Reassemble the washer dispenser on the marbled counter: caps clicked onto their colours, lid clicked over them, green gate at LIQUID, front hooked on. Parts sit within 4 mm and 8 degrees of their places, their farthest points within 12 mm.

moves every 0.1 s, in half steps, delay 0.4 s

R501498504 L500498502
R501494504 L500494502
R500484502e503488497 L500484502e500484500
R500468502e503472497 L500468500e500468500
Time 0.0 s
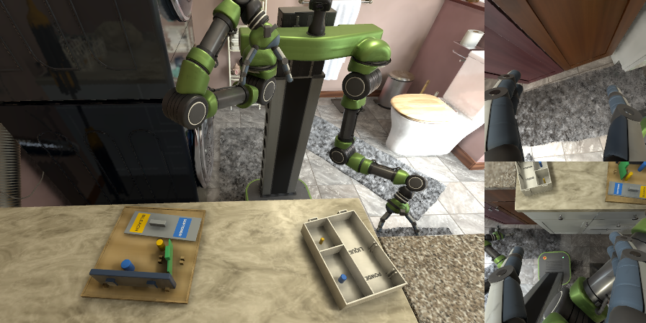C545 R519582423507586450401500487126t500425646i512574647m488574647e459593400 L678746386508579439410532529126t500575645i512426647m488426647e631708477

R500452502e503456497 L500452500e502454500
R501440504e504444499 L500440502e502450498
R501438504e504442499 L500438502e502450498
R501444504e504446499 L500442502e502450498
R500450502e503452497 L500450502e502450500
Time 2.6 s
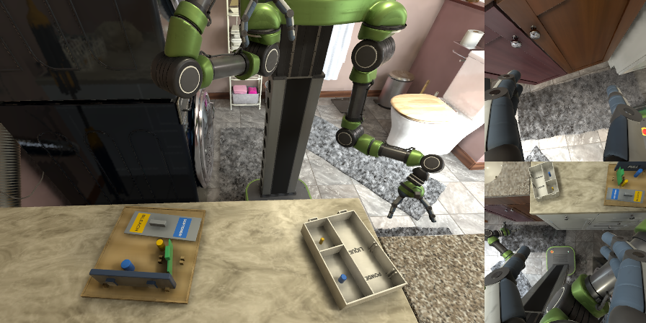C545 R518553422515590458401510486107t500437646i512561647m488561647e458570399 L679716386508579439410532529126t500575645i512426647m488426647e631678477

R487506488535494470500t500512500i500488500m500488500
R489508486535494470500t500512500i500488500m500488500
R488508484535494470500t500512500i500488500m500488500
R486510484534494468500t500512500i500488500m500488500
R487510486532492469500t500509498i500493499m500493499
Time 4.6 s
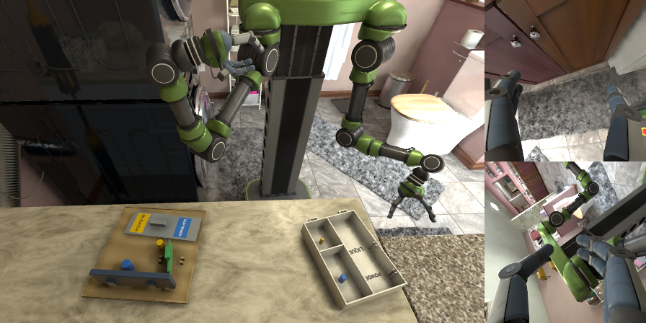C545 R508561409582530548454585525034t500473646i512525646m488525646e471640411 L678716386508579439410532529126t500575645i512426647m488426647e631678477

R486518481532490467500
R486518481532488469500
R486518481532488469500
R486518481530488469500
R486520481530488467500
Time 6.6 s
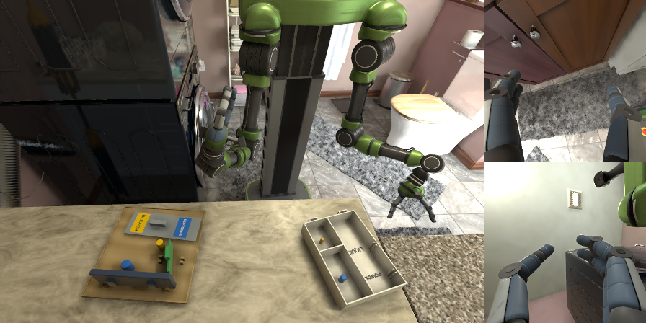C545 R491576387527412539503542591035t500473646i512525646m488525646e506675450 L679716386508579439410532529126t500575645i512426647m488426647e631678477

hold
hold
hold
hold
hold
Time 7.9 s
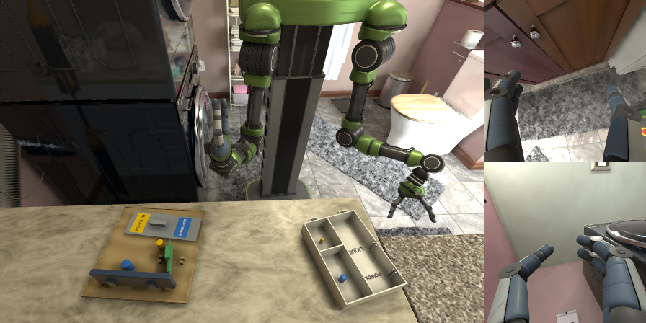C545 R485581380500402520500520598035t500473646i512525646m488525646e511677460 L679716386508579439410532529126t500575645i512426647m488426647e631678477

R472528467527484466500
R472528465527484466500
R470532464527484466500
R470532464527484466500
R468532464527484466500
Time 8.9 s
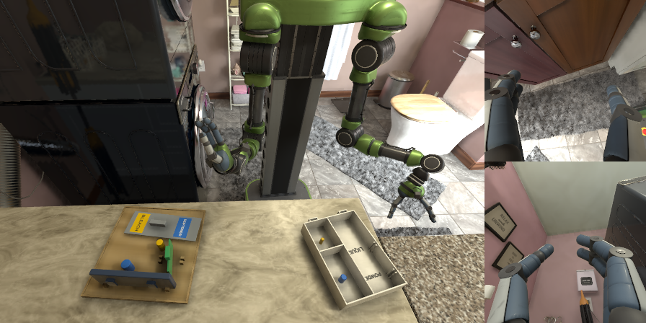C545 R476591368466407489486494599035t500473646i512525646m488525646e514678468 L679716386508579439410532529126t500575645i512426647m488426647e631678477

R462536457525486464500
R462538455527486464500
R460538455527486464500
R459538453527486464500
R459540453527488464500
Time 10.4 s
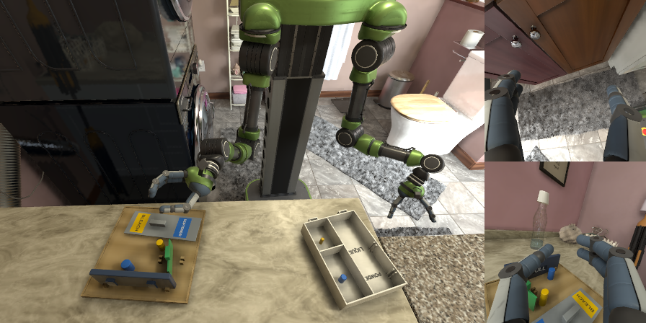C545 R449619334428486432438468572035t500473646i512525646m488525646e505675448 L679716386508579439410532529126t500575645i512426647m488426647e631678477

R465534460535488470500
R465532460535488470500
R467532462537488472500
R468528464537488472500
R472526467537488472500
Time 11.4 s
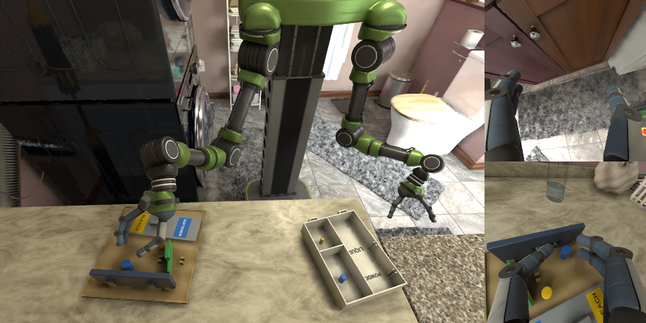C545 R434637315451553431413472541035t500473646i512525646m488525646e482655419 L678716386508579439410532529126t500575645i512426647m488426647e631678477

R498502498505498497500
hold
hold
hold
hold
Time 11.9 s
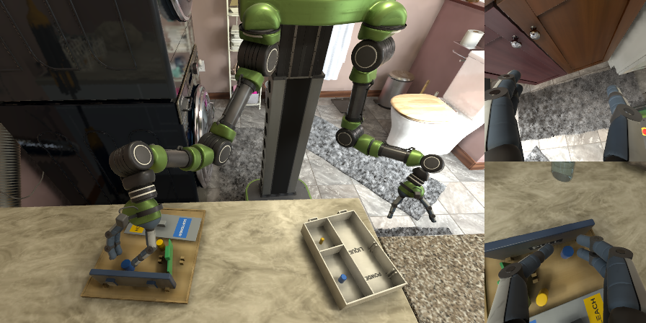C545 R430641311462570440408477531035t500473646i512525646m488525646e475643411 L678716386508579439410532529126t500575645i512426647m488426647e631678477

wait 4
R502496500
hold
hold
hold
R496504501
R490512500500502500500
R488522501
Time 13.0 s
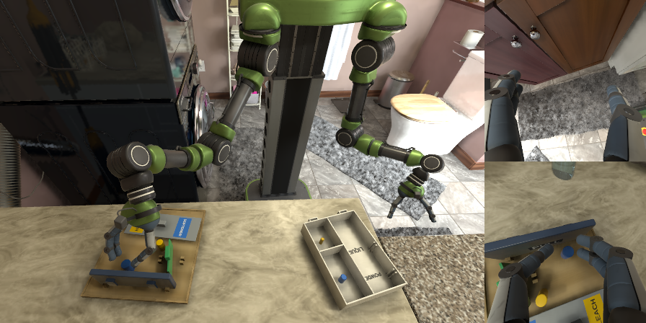C545 R430642310463572441407478530035t500473646i512525646m488525646e475642411 L678716386508579439410532529126t500575645i512426647m488426647e631678477

R488528501
R492530502
R496528501t500505500i500496500m500496500
R500522502
R502516502t500505500i500496500m500496500
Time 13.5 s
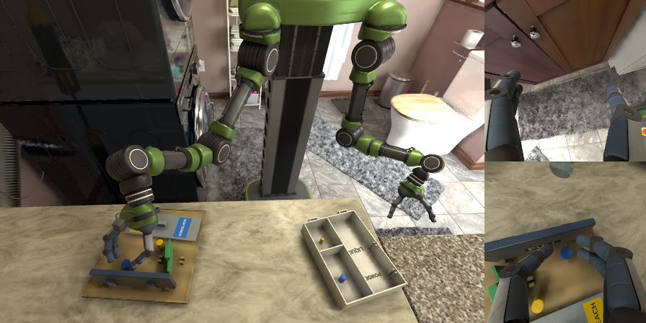C545 R428644310463572441408478531035t500473646i512525646m488525646e474643411 L678716386508579439410532529126t500575645i512426647m488426647e631678477

R502510502t500505500i500496500m500496500
Rt500505500i500496500m500496500
Rt500505500i500496500m500496500
Rt500505500i500496500m500496500
R501498504t500501500i500496500m500501500
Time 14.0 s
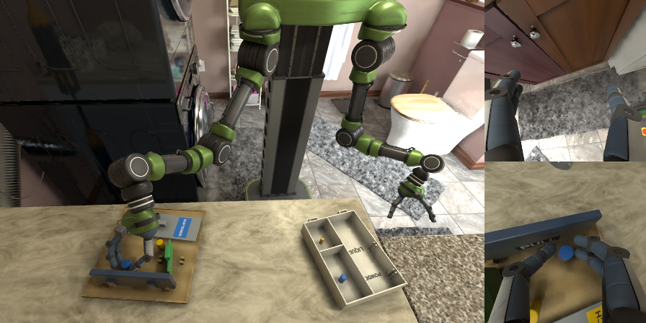C545 R428650310463572441408478531027t500478646i512522646m488522646e475644412 L678716386508579439410532529126t500575645i512426647m488426647e631678477

R501500504i500496500
Ri500496500
Ri500496500
Ri500496500
Ri500496500
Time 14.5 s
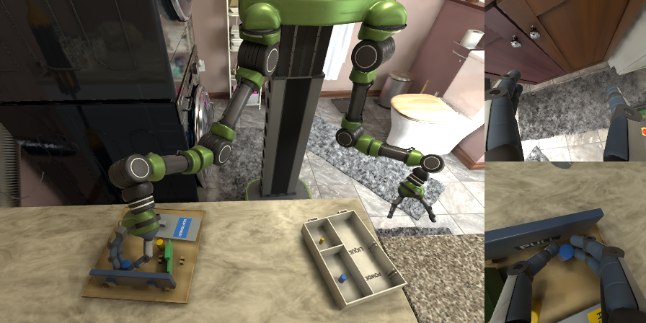C545 R428651310463572441408478531017t500483646i512515646m488520647e475645413 L678716386508579439410532529126t500575645i512426647m488426647e631678477

Ri500495500
Ri500495500
Ri500495500
R502496502t500503499i500500499m500498500
R502484502t500506498i500498499m500496499
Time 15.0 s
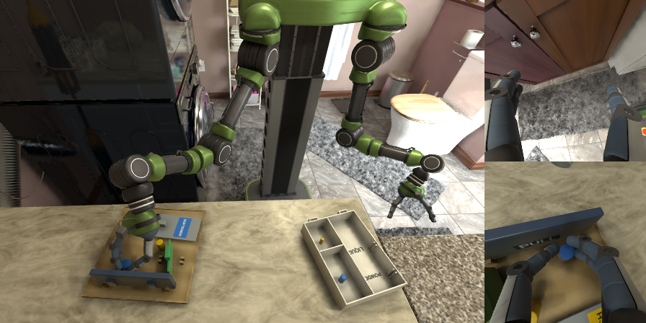C545 R428651310463572441408478531015t500483646i512510646m488520647e475645413 L678716386508579439410532529126t500575645i512426647m488426647e631678477

R502470502t500505498i500500499m500497499
R506448501i500499500m500496499
R517432503500502500500
R547424500500508500500m500495499
R581426497500512500500i500499499m500494498
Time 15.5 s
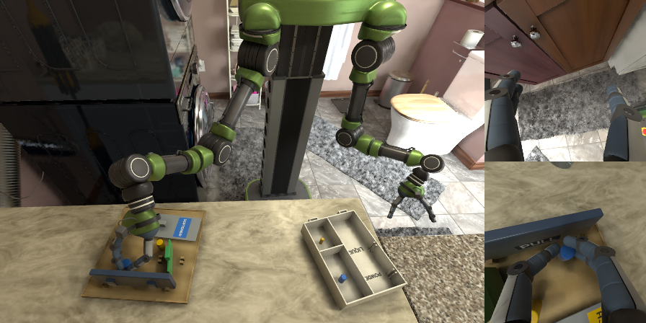C545 R428650310463572441408478531011t500485645i512506646m488520647e475645413 L678716386508579439410532529126t500575645i512426647m488426647e631678477

R611440495500516500500t500504499i500498499
R628456495502518500500m500493498
R632468494502520500500
R634474494500520502500t500505498
R634480494500522502500
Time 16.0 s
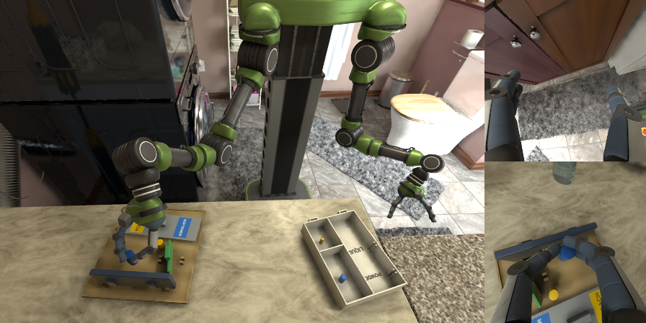C545 R434637309461572442409478534010t500486645i512505646m488520647e477642409 L678716386509579439410532529126t500575645i512426647m488426647e631678477

R634486494500520502500m500493498
R634488494500520500500
R634492494500520500500m500492498
R636496494500520500500i500499499
R634498494500520500500
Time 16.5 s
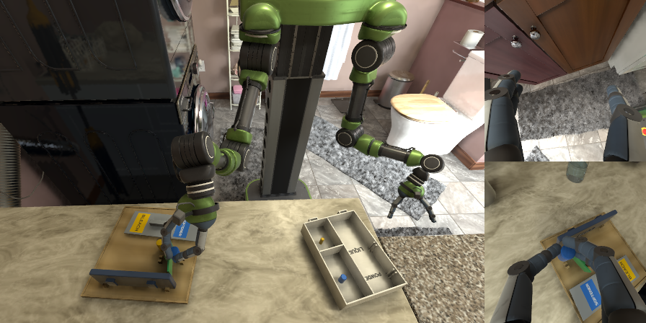C545 R466630308451572450416477549009t500486645i512504645m488520647e493645404 L678716386509579439410532529126t500575645i512426647m488426647e631678477

R634500494500520502500t500505498m500492497
R634502494502520502500m500491497
R634506494502520500500t500506498
R634506494500520500500
R632510494500520500500
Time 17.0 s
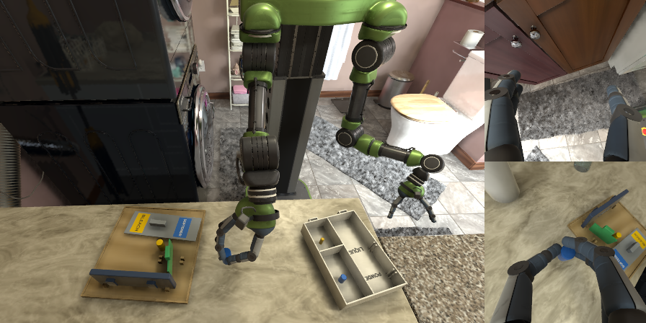C545 R495629306444572459425476561008t500486645i512504645m488520647e512646401 L679716386508579439410532529126t500575645i512426647m488426647e631678477

R632512494500520500500
R632516494500520500500i500499500
R630518495500518500500
R629522493500518500500
R625524494500518500500
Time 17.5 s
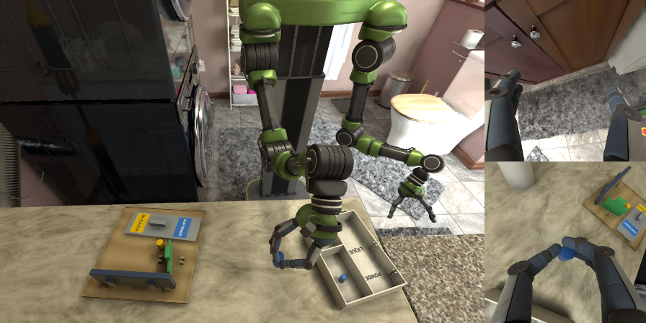C545 R525630305438572469435475572008t500486645i512504644m488520647e531642400 L679716386508579439410532529126t500575645i512426647m488426647e631678477

R609526495500516500500
R589522497500514500500
R561516499500510500500
R537510500
R516506501
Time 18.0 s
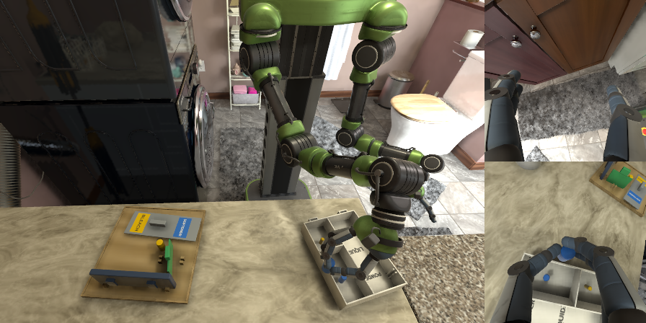C545 R554635303434572479447474581008t500486645i512503645m488520647e548633399 L679716386508579439410532529126t500575645i512426647m488426647e631678477

R504502501500500498500m500490496
hold
hold
hold
hold
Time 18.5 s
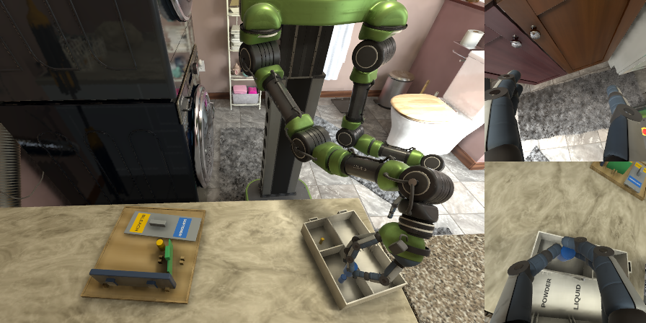C545 R565639303432572483452474584008t500486645i512503645m488520647e556626398 L679716386508579439410532529126t500575645i512426647m488426647e631678477

Ri500501500
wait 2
R497498503500502500500
hold
R497502503500502502500
R496508501501500504500
R496510501
R496512501499500504500
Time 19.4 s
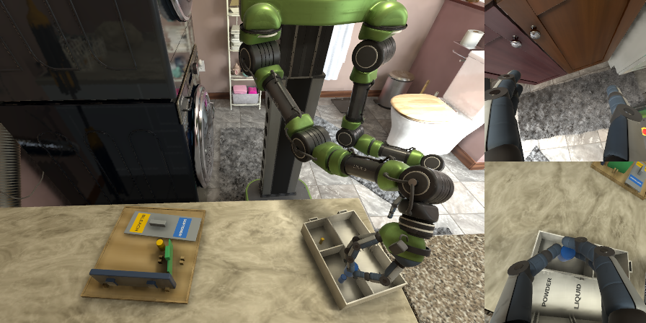C545 R565639303433572483452474584008t500486645i512504644m488519646e556625398 L679716386508579439410532529126t500575645i512426647m488426647e631678477

R494512501
R495512503
R497510503500502502500
R497512503
R498512502
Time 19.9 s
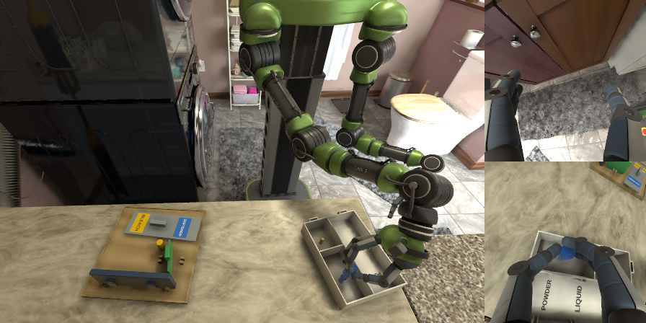C545 R565640303431571484453473584008t500486645i512504644m488519646e556625398 L679716386508579439410532529126t500575645i512426647m488426647e631678477

R498512502
R498512502
R497512503
R497512503
R497512503
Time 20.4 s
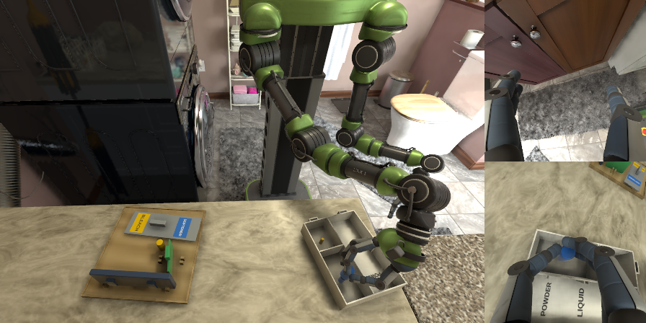C545 R565643303430569485454472585008t500486645i512504644m488519646e556626399 L679716386508579439410532529126t500575645i512426647m488426647e631678477

R497512503
R498512502
R498512502
R498512502t500505499i500501501m500492498
R497512503t500502499i500500501m500497499
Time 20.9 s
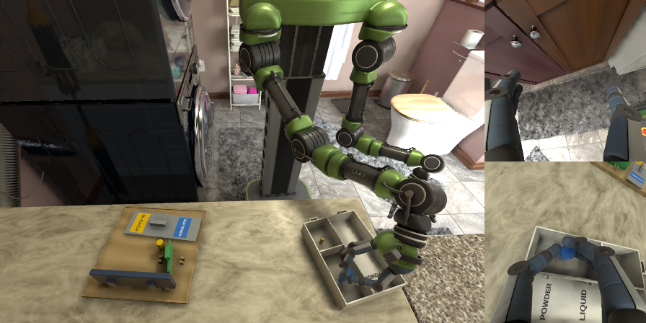C545 R565646303430569485454472585008t500486645i512504644m488519646e556627399 L679716386508579439410532529126t500575645i512426647m488426647e631678477

R497512503t500499500i500501500m500501500
Rt500498500i500502500m500502500
Rt500497500i500504500m500503500
Rt500496500i500505500m500504500
Rt500495500i500513501
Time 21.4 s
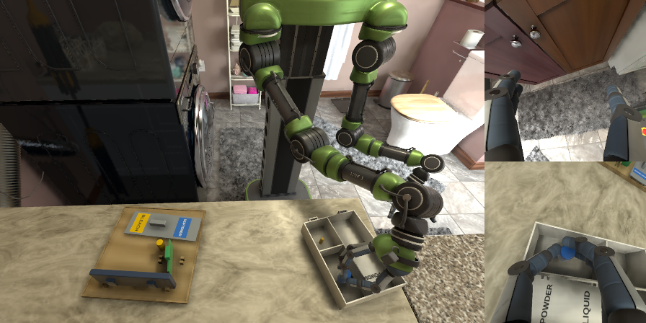C545 R565649303430569485454472585009t500486645i512504645m488520646e556628400 L679716386508579439410532529126t500575645i512426647m488426647e631678477

Ri500512501m500501500
Ri500510501m500497500
Ri500505501m500496500
R496500501t500499501
R494500501
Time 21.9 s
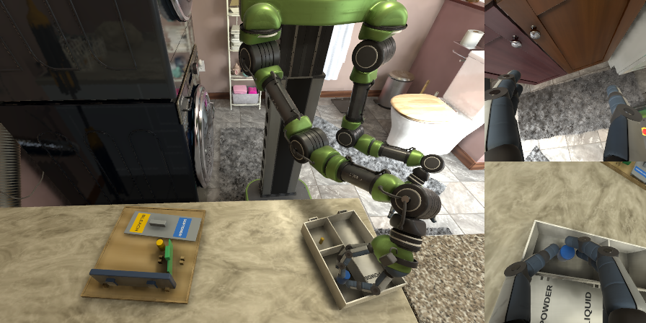C545 R565651303430569485454472585019t500481645i512510645m488524646e555629400 L679716386508579439410532529126t500575645i512426647m488426647e631678477

Rt500498500i500501500
Rt500499500
hold
hold
R498488502t500501500
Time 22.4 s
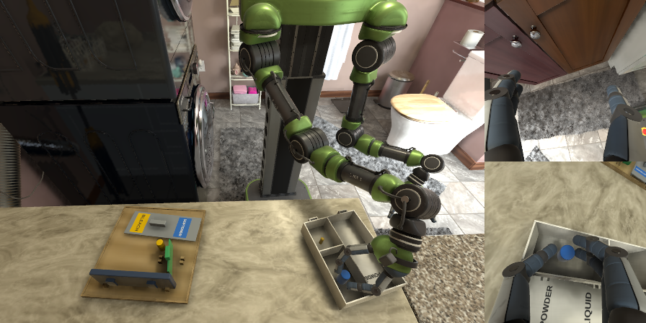C545 R564651303430569485454472585025t500478646i512520647m488521646e555629400 L679716386508579439410532529126t500575645i512426647m488426647e631678477

R498478502t500504500i500496500m500496500
R498470502t500505500i500495500m500495500
R500472500t500505500
R502478498t500505500i500495500m500495500
Rt500505500i500495500m500495500
R500496500t500505500i500495500m500495500
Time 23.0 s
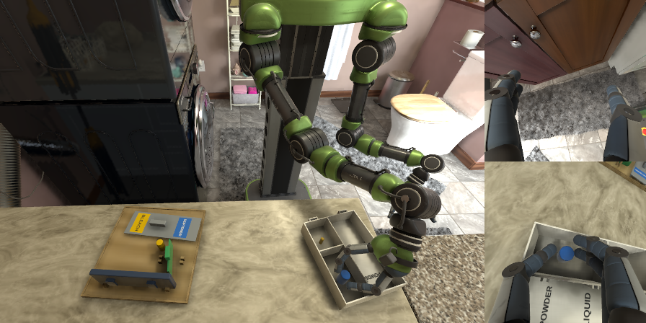C545 R564650303430569485454472585025t500478646i512521646m488521646e555629400 L679716386508579439410532529126t500575645i512426647m488426647e631678477

Rt500505500i500495500m500495500
R498502502t500505500i500495500m500495500
R498506502t500505500i500495500m500495500
R498512502t500505500i500495500m500495500
R497516503t500502499i500499499m500499499
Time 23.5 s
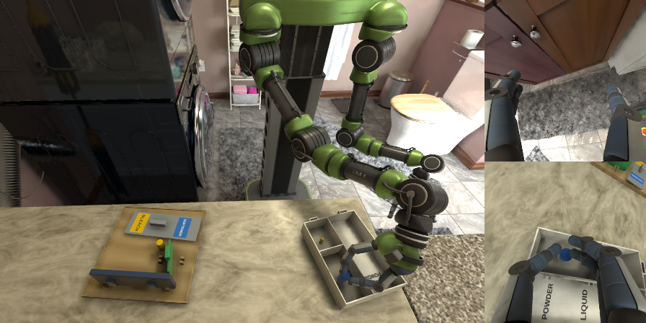C545 R565646302430569485454472585009t500487646i512512647m488513647e556626399 L679716386508579439410532529126t500575645i512426647m488426647e631678477

R497522503t500505497i500496498m500495498
R497530503t500508496i500494497m500492497
R496536501i500494498m500491498
R496542501
Rt500499501i500499500m500495500
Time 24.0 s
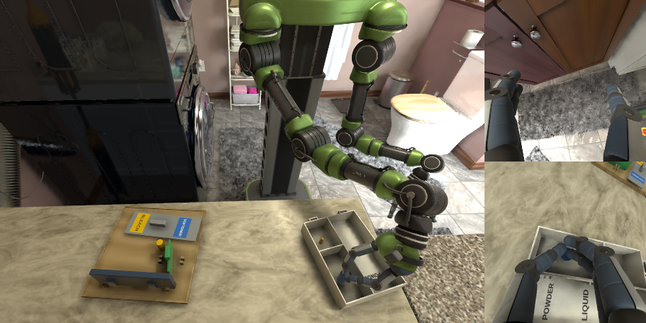C545 R565646302430569484454473585000t500493645i512506646m488508647e556626399 L679716386508579439410532529126t500575645i512426647m488426647e631678477

hold
hold
R496520501
R497500503502500498500
R497486503
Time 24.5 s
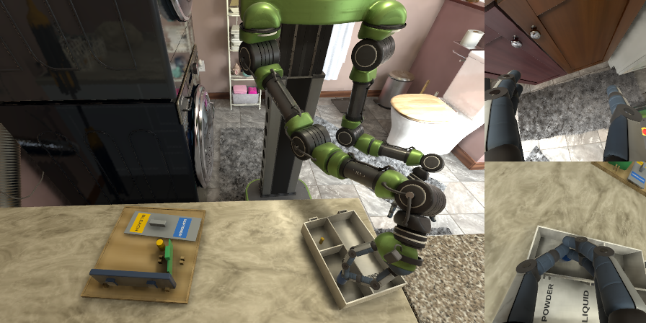C545 R565647302429569484454473585000t500497643i512505646m488509646e556626398 L679716386508579439410532529126t500575645i512426647m488426647e631678477

R497470503m500495499
R497446503t500496500i500503500m500501499
R495424505t500487501i500512501m500511500
R485406507500502498500t500482501i500517501m500516501
R471398508500506498500t500485501m500514501
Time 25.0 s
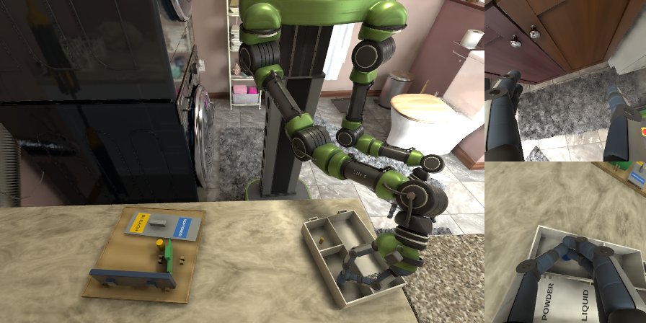C545 R565646302429569485454472584000t500496644i512505646m488508647e556626398 L679717386508579439410531529126t500575645i512426647m488426647e631678477

R441404511501510496500
R412418517501516494500
R386438520500518492500
R374454525500520492500
R369468526500520492500
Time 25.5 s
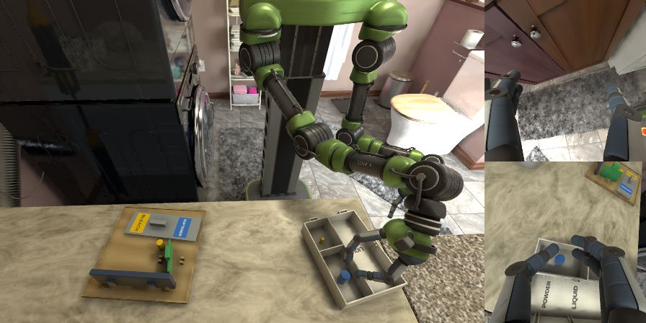C545 R563630302430570485455473585022t500480646i512519647m488519647e557621396 L679716386508579439410532529126t500575645i512426647m488426647e631678477

R369478526500520492500
R369488526500520492500
R367496526500518492500
R367502526500520492500
R367506526500520492500
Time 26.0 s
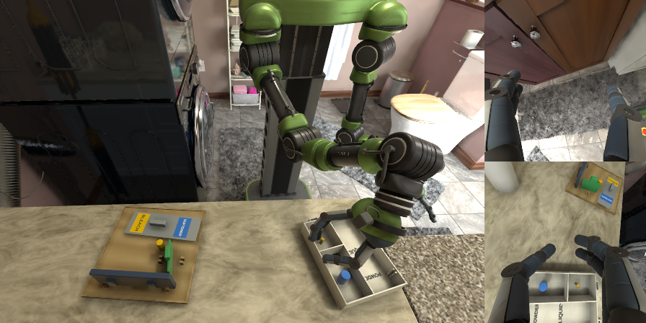C545 R540617306433574494465475590029t500476646i512522647m488523647e546621392 L679716386508579439410532529126t500575645i512426647m488426647e631678477

R369510526500520492500
R368516524498518492500
R369524526498518492500
R370528526498520492500
R372532525498520492500
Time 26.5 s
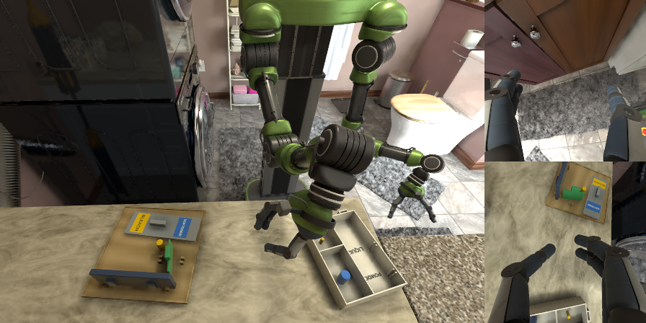C545 R511616312438578504477477594029t500476646i512522647m488523647e530626389 L679716386508579439410532529126t500575645i512426647m488426647e631678477

R374536525498520492500
R374542525498518492500
R378550524498518492500
R381556526496518493500
R389560524497518495500
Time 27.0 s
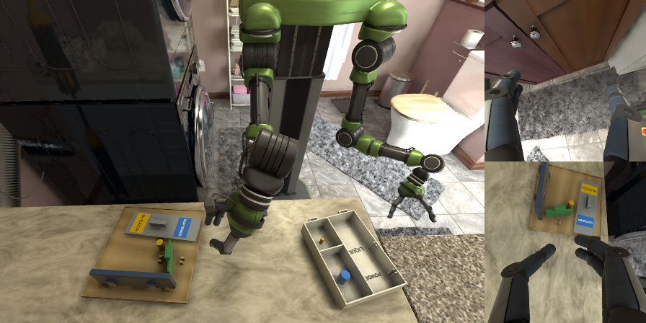C545 R482622317444582512489479597029t500476646i512522647m488523647e513631391 L679716386508579439410532529126t500575645i512426647m488426647e631678477

R404558520497516495500
R424552516497514497500
R447536511497510497500
R467524509
R485512505
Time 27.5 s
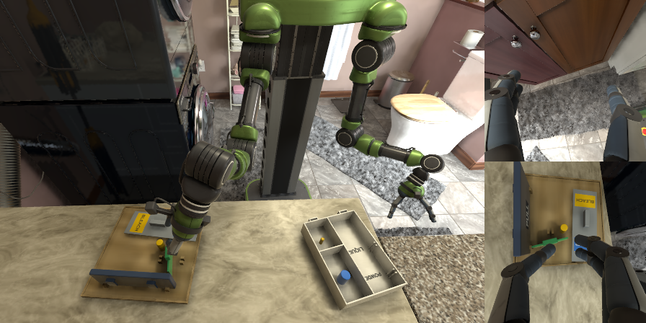C545 R455633321452586518502481598029t500476646i512522647m488523647e498635395 L678716386508579439410532529126t500575645i512426647m488426647e631678477

hold
hold
hold
hold
hold
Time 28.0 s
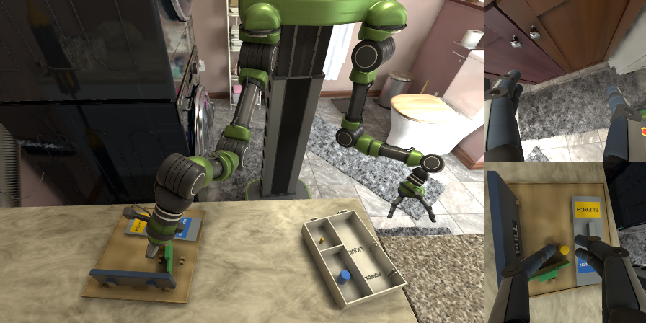C545 R444642323455587520509482598029t500476646i512522647m488523647e492637398 L678716386508579439410532529126t500575645i512426647m488426647e631678477

hold
hold
hold
R505496503
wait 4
R500506502500502500500
R501514504
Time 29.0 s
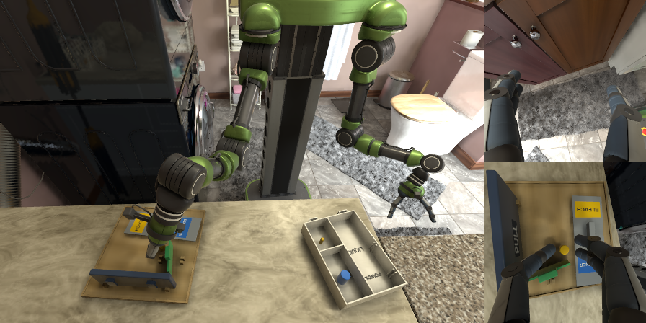C545 R444642324455587520509482598029t500476646i512522647m488523647e492638398 L678716386508579439410532529126t500575645i512426647m488426647e631678477

R503522503
R503528503
R503530503500502502500
R501530504t500505500i500495500m500495500
R500524502t500506500i500494500m500494500
R500516502t500506500i500494500m500494500
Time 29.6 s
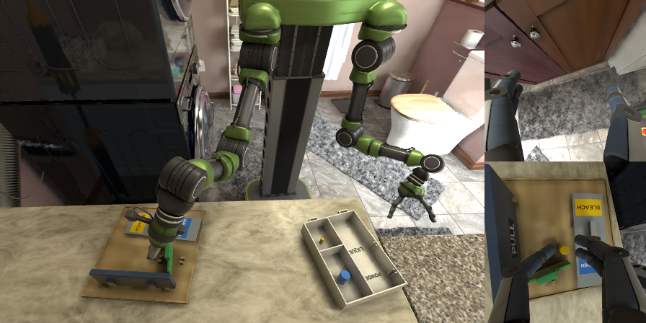C545 R444644324455587521509482598029t500476646i512522647m488523647e492639399 L678716386508579439410532529126t500575645i512426647m488426647e631678477

R500508502t500506500i500494500m500494500
R500504502t500506500i500494500m500494500
Rt500506500i500494500m500494500
Rt500500499i500494499m500499499
Ri500494499
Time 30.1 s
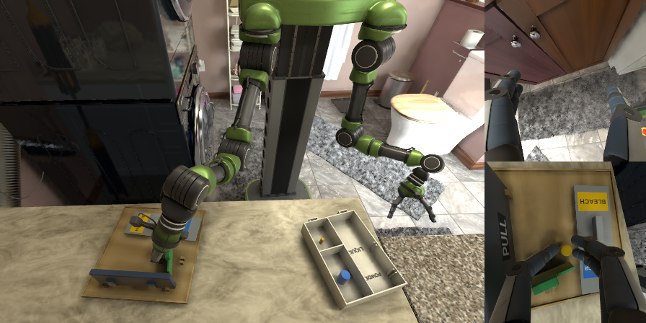C545 R444650324455587521510481598017t500482646i512517647m488517647e493641401 L678716386508579439410532529126t500575645i512426647m488426647e631678477

Ri500494500
R500500502t500501500i500498500m500498499
Rt500504499i500499499m500496499
Rt500508498i500498498m500494498
Rt500508497i500497498m500493498
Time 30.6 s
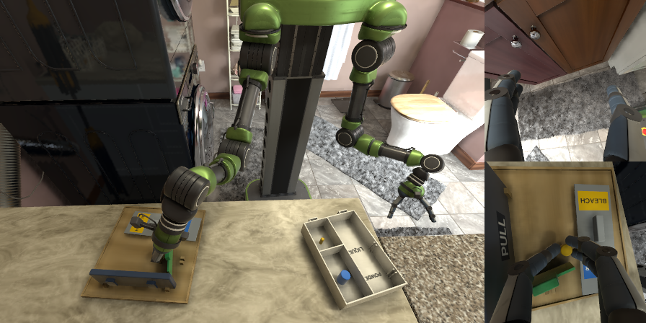C545 R444651324455587521510481598010t500485646i512509647m488515647e493642401 L679716386508579439410532529126t500575645i512426647m488426647e631678477

Ri500496498
Rm500492498
hold
R500496502m500491497
R500486502
